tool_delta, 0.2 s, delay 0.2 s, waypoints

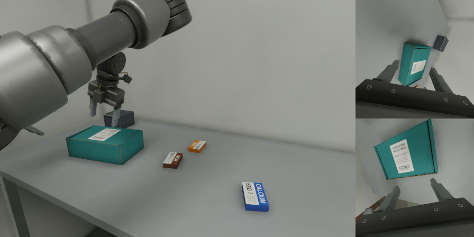R -264 225 773, -28 94 22, 88 34 -34, 80. L -451 220 748, 25 70 66, 26 -71 65, 80. Base. Camera 403, -1 29 96, 100 4 0

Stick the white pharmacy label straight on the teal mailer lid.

done
